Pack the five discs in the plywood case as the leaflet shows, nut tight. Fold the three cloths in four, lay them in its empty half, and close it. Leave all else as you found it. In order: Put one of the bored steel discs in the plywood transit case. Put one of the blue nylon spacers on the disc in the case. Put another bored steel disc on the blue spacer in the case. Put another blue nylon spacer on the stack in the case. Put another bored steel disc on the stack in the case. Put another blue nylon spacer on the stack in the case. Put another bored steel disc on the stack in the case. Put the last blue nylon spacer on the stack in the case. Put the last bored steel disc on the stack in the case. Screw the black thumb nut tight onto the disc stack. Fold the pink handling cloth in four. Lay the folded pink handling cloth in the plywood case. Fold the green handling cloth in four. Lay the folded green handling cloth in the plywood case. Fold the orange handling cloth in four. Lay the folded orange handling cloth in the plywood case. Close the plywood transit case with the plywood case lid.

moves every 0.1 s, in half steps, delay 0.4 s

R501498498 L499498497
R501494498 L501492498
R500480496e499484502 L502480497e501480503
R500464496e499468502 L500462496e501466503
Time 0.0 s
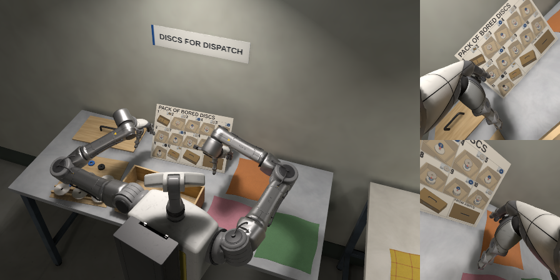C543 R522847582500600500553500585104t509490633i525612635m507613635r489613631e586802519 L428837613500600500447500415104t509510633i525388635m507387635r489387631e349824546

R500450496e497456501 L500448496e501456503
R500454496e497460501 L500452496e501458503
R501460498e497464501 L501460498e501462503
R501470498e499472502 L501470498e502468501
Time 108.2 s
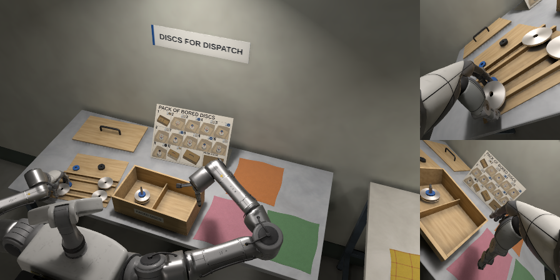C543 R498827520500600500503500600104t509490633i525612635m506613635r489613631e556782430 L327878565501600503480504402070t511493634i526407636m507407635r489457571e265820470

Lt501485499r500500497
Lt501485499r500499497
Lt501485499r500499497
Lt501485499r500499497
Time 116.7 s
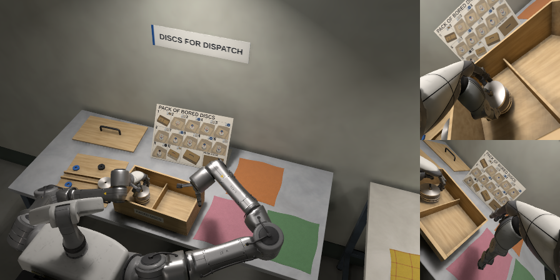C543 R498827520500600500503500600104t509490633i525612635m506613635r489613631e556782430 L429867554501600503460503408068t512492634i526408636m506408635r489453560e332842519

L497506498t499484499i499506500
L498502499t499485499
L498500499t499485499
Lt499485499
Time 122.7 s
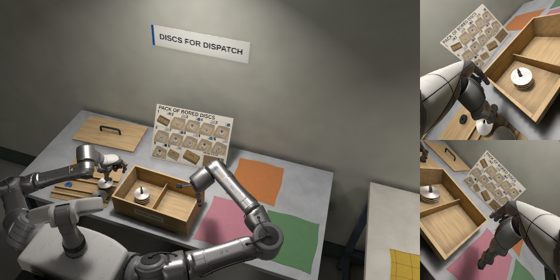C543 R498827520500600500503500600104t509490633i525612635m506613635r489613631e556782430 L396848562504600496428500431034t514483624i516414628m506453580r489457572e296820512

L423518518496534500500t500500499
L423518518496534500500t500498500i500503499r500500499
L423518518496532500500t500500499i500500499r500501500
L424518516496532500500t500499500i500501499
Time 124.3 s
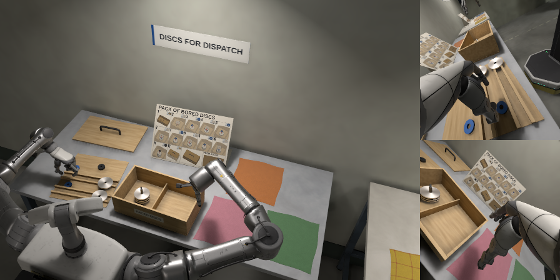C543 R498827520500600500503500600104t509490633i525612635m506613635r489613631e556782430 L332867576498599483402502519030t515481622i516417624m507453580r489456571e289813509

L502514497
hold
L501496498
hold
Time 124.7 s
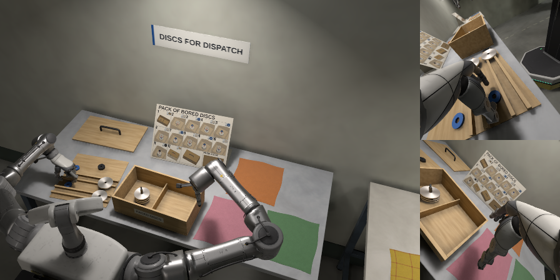C543 R498827520500600500503500600104t509490633i525612635m506613635r489613631e556782430 L331878576497598483402500520030t515481622i516417624m507453580r489456571e291818509

hold
hold
L502496497
L504496498
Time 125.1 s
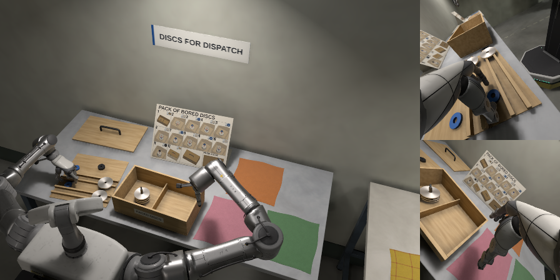C543 R498827520500600500503500600104t509490633i525612635m506613635r489613631e556782430 L331879576497599483402500520030t515481622i516417624m507453580r489456571e292819509

hold
L501498498
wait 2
L500500496
L500502496
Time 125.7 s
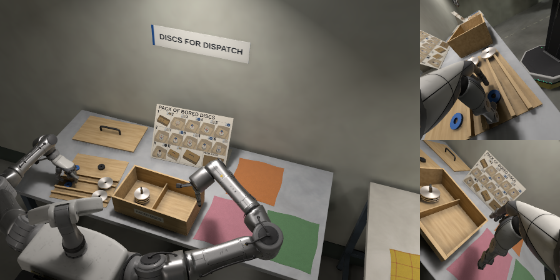C543 R498827520500600500503500600104t509490633i525612635m506613635r489613631e556782430 L331879576496599483402500520030t515481622i516417624m507453580r489456571e292819509

L500504496
L500506496500502500500
L499508495
L499510495
L499510495
L500508496
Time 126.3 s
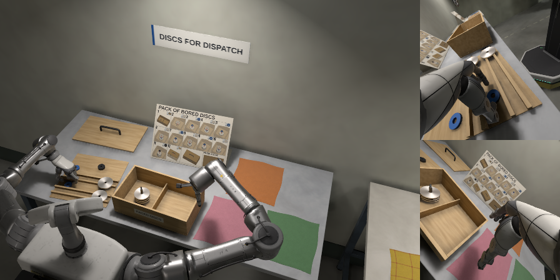C543 R498827520500600500503500600104t509490633i525612635m506613635r489613631e556782430 L331879576497599483402500520030t515481622i516417624m507453580r489456571e292819509

L502506497
L501504498
L499502497
hold
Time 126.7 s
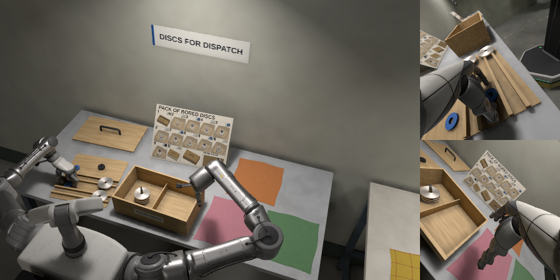C543 R498827520500600500503500600104t509490633i525612635m506613635r489613631e556782430 L331882575496599483402500521030t515481622i516417624m507453580r489456571e292820509

hold
Lt500497500i500504500
L501498498t501495500i501505500
hold
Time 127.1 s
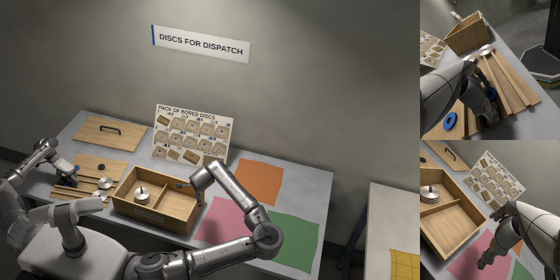C543 R498827520500600500503500600104t509490633i525612635m506613635r489613631e556782430 L331883575497599483402500521029t515481622i516417623m507453580r489456571e292821509

Lt501496500i501505500
Lt500497500i500505500
Lt500497500i500505500
Lt500496500i500505500
Lt500499500i500501500
Lt500497499i501504498m500500498r500500498
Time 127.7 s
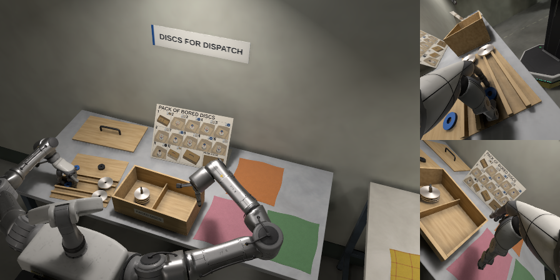C543 R498827520500600500503500600104t509490633i525612635m506613635r489613631e556782430 L331883575496599483402500521021t515475622i517424623m507453580r489456571e292821509

Lt500496499m500500496r500500497
Lt501495499i501505499r500500497
Lm500500497r500500497
Lt500495499m500500497r500500497
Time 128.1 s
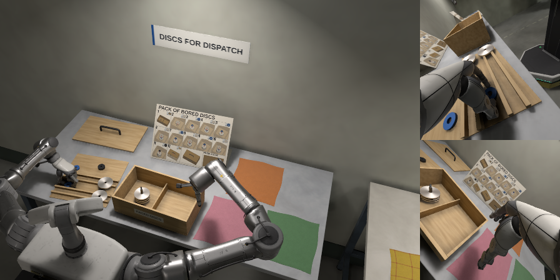C543 R498827520500600500503500600104t509490633i525612635m506613635r489613631e556782430 L331883575496599483402500521018t516474622i517426624m507453579r489456571e292821509

Lt500495499m500500497r500500497
Lt500495499m500500497r500500497
Lt500495499m500500497r500499497
hold
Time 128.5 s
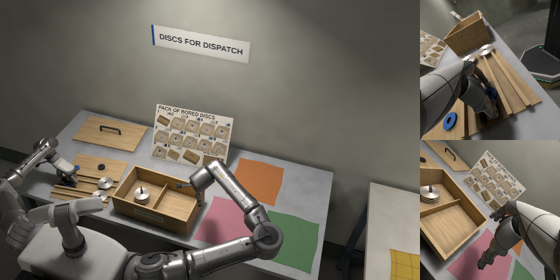C543 R498827520500600500503500600104t509490633i525612635m506613635r489613631e556782430 L331883575496599483402500521017t516474622i518427624m507453575r489456567e292821509

hold
Lm500499499r500499499
hold
hold
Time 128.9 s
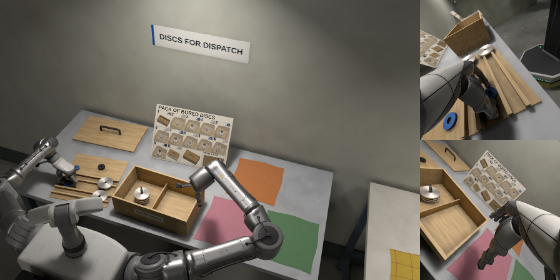C543 R498827520500600500503500600104t509490633i525612635m506613635r489613631e556782430 L331883575496599483402500521018t516473622i518427624m507452570r489455563e292821509

L500494496
L500490496
L499486497
L501484498
L501480498
L499478497
L499478497
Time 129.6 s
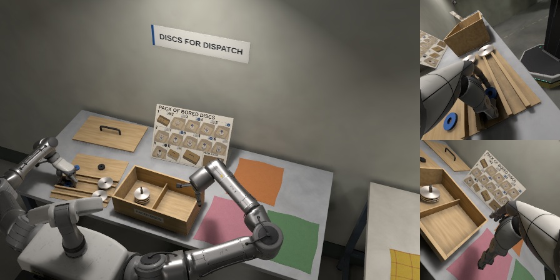C543 R498827520500600500503500600104t509490633i525612635m506613635r489613631e556782430 L331882575496599483402500521018t516473622i518427624m507452570r489455562e292820509

L501478498
L501472498
L502466497
L506460497498494499500
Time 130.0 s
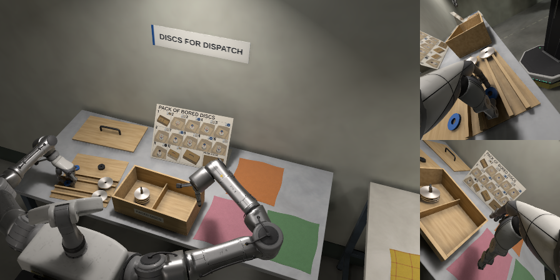C543 R498827520500600500503500600104t509490633i525612635m506613635r489613631e556782430 L331878575496599483402500521018t516473622i518427624m507452570r489455562e291818508

L512458495498488499500
L520464493500480500500
L528476491500474500500
L531482490501470498500
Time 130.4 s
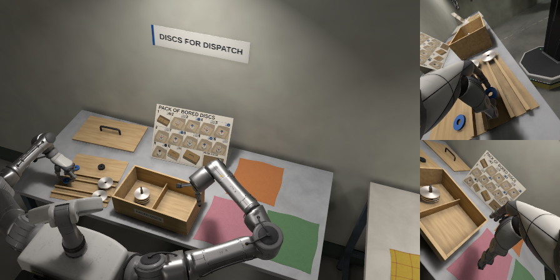C543 R498827520500600500503500600104t509490633i525612635m506613635r489613631e556782430 L331873575496599483402500520018t516473622i518427624m507452570r489455562e289816508

L531482490501470498500
L529482489500470500500
L531482490501470498500
L531482490501470498500
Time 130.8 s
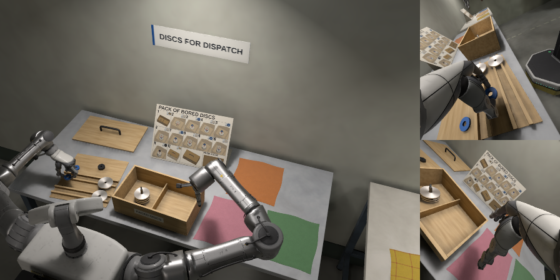C543 R498827520500600500503500600104t509490633i525612635m506613635r489613631e556782430 L336866574499598482400500505018t516473622i518427624m507452570r489455562e285814504

L531482490501470498500e483486486
L531482490501470498500
L529482489500470500500
L528484491500470500500
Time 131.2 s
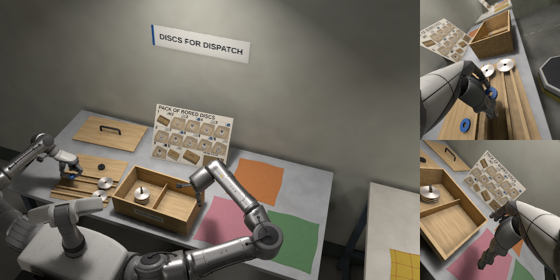C543 R498827520500600500503500600104t509490633i525612635m506613635r489613631e556782430 L343863573503598483402500483018t516473622i518427624m507452570r489455562e280812500

L530482492500472500500
L531482490501472498500
L531482490501470498500
L529484489500470500500
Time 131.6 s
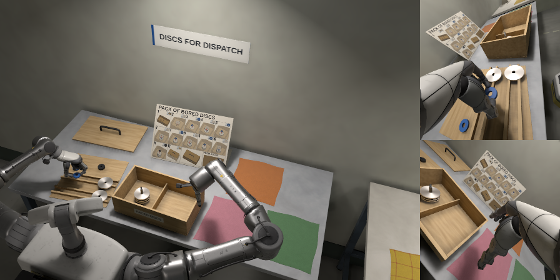C543 R498827520500600500503500600104t509490633i525612635m506613635r489613631e556782430 L349860571506598484408499461018t516473622i518427624m507452570r489455562e277808497

L531482490500470500500
L531482490501470498500
L531482490501472498500
L531484490500472500500
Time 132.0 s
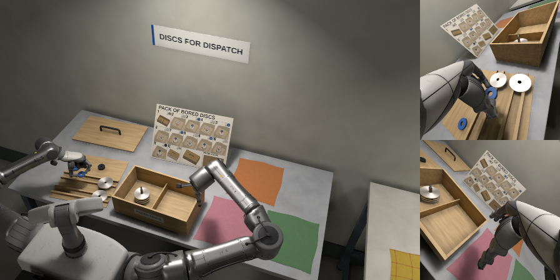C543 R498827520500600500503500600104t509490633i525612635m506613635r489613631e556782430 L356856570510598485418500442018t516473622i518427624m507452570r489455562e275806495

L532482488502470501500
L532482488502470501500
L532482488500470500500
L538486490500472500500
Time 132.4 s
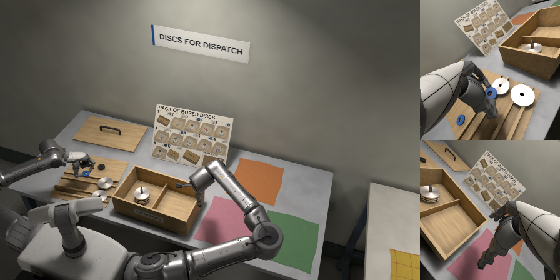C543 R498827520500600500503500600104t509490633i525612635m506613635r489613631e556782430 L363853569513598488433500426018t516473622i518427624m507452570r489455562e275807495

L546488487500474500500
L555488485501482498500
L564492481
L572494479
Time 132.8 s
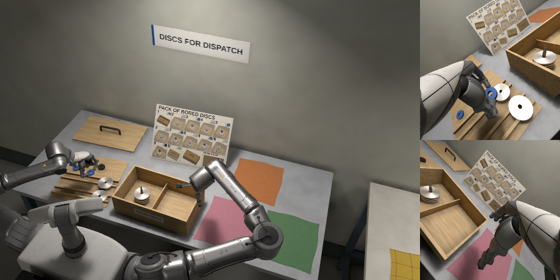C543 R498827520500600500503500600104t509490633i525612635m506613635r489613631e556782430 L369849567515598491451499413018t516473622i518427624m507452570r489455562e278811498

L580498477
L582498478
L582498478
L582498478
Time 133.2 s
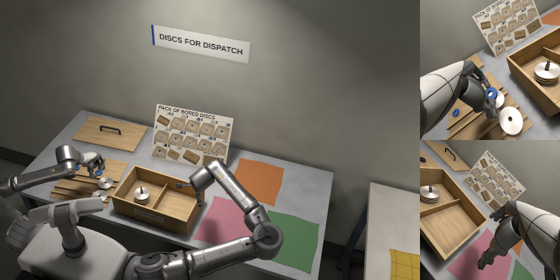C543 R498827520500600500503500600104t509490633i525612635m506613635r489613631e556782430 L382848565517598493460500408018t516473622i518427624m507452570r489455562e287818505

L582498478
L582498478
L582498478
L582498478
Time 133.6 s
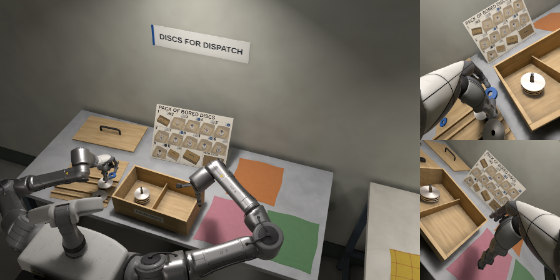C543 R498827520500600500503500600104t509490633i525612635m506613635r489613631e556782430 L399848561517598493460500408018t516473622i518427624m507452570r489455562e301825514

L577500478e576508528
L561516482
L539530488
L517536494
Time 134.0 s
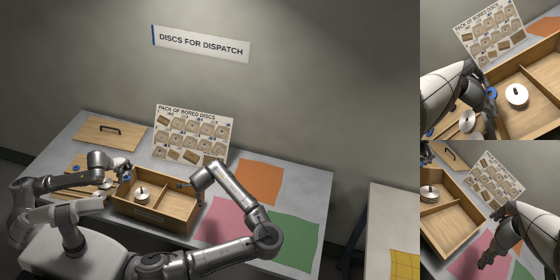C543 R498827520500600500503500600104t509490633i525612635m506613635r489613631e556782430 L417848557517598493460500408018t516473622i518427624m507452570r489455562e318829521

L502532497
L498520496
hold
hold
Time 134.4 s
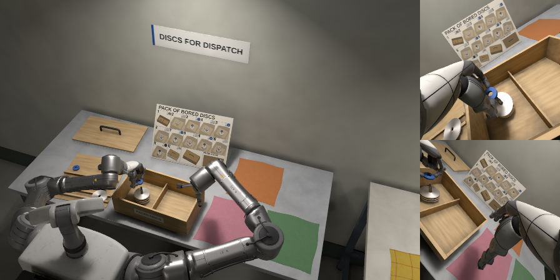C543 R498827520500600500503500600104t509490633i525612635m506613635r489613631e556782430 L429852554516598493460500408018t516473622i518427624m507452570r489455562e326832523

hold
hold
L497498501
L496498500
